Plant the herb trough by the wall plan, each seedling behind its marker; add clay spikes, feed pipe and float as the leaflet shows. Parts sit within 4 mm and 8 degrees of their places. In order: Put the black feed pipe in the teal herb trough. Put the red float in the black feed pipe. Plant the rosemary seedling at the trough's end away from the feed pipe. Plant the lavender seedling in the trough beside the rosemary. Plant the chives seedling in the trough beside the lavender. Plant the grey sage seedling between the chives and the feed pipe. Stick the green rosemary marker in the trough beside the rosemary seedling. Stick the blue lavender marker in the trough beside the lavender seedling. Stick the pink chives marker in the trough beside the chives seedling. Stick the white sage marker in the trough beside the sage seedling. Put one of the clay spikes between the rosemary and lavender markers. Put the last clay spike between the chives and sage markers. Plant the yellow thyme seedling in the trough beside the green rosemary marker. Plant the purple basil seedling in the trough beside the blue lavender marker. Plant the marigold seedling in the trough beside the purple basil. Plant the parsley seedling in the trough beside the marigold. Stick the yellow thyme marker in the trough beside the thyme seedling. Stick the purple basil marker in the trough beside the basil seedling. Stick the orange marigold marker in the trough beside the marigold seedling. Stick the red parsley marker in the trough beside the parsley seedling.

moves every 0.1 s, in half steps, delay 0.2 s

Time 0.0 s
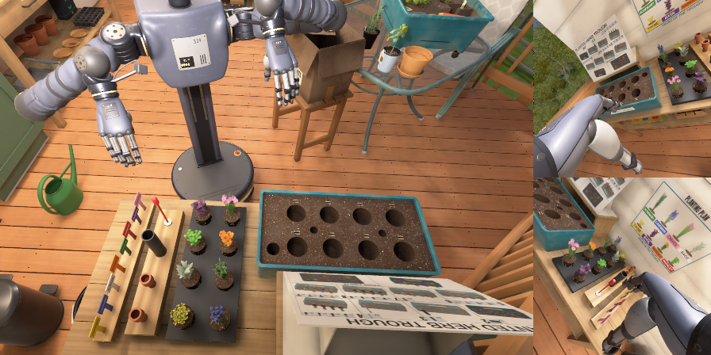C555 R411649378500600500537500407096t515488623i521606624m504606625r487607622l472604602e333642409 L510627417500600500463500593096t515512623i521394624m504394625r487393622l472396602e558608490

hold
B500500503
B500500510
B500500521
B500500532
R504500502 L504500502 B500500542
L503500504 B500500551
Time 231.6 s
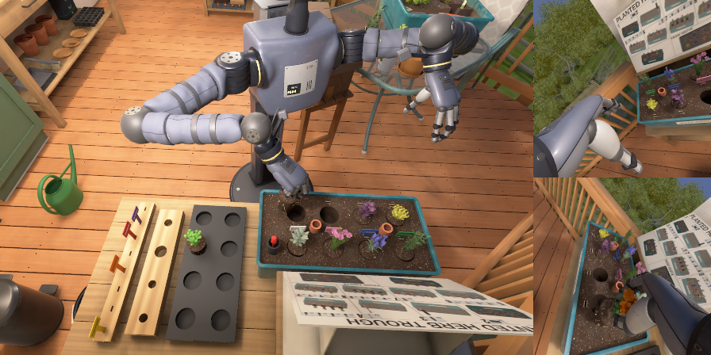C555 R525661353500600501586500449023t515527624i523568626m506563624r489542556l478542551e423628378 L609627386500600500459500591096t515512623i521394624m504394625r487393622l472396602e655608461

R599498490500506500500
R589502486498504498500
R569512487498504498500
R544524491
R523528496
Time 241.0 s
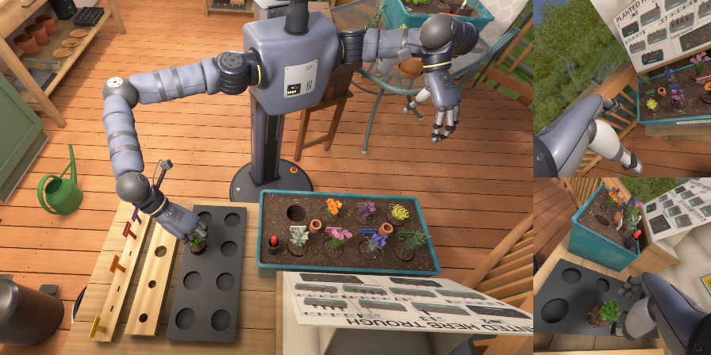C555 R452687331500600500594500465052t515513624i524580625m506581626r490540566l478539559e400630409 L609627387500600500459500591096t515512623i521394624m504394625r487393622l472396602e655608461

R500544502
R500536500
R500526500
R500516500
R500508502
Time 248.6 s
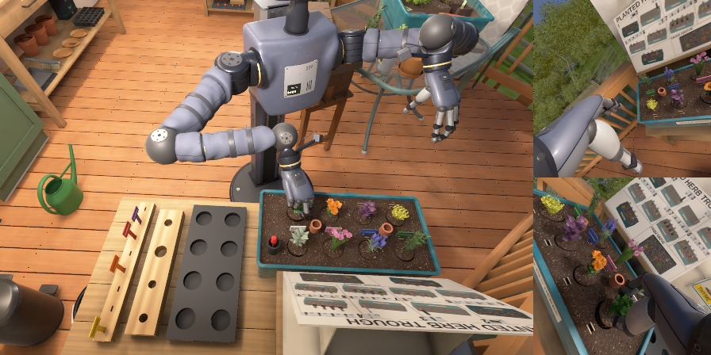C555 R530680350499600492545494411025t516525624i524564625m506567625r490543556l478542551e439636367 L609627386500600500459500591096t515512623i521394624m504394625r487393622l472396602e655608461

hold
hold
hold
R500502500
R500506500
hold
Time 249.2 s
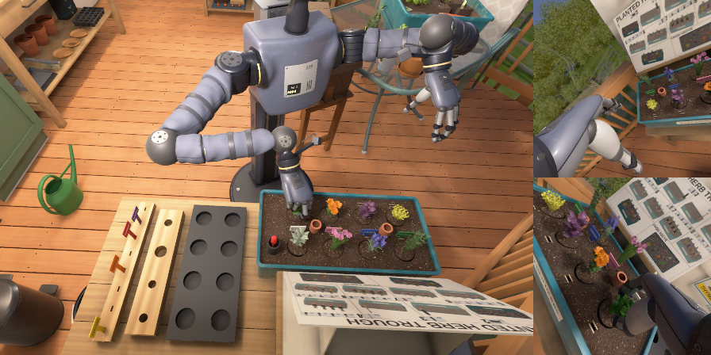C555 R530682350499600492545493411025t516525624i524564625m506567625r490543556l478542551e438638368 L609627387500600500459500591096t515512623i521394624m504394625r487393622l472396602e655608461

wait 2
R500504500t500509498i499496499m500495499
Rt500499500i500499500m500499500
Rt500498500i500502500m500501500
Rt500498500i500503500m500503500
Rt500497500i500505500m500504500
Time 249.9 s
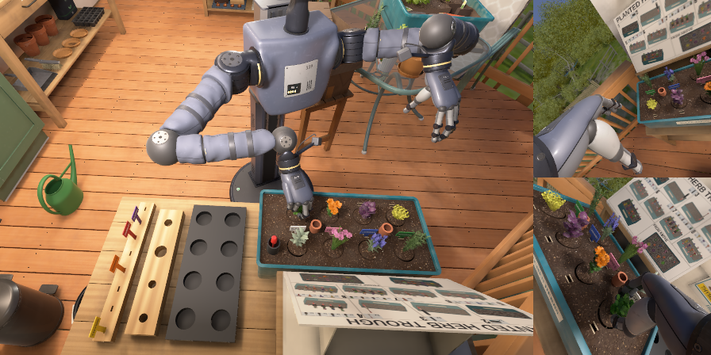C555 R531683350499600492545493411027t516524624i524564625m506567625r490543556l478542551e438638368 L609627387500600500459500591096t515512623i521394624m504394625r487393622l472396602e655608461

Rt500493500i500511500m500508500r500499502l500499501
Rt499491500i500513500m500510500r500498506l501497503
Rr500499504l500499504
Rr500499503l500499503
Rr500499505l501499505
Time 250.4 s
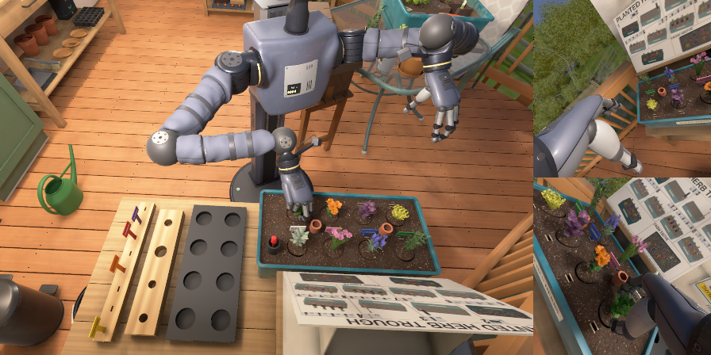C555 R530683350499600492545494411046t515516624i524577625m506578625r490541559l478540553e438638368 L609627387500600500459500591096t515512623i521394624m504394625r487393622l472396602e655608461

hold
Rr500500504l501500504
R500492502l500500502
R500482500
R500466500
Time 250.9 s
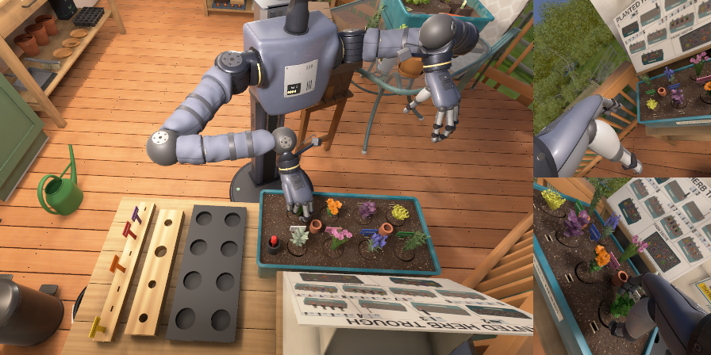C555 R530683350499600492545494411051t515514624i524580625m506580625r490540565l479539559e438638368 L609627387500600500459500591096t515512623i521394624m504394625r487393622l472396602e655608461

R500448500
R496442499500502500500
R487450494
R467468480500506500500
R443486466498512498500
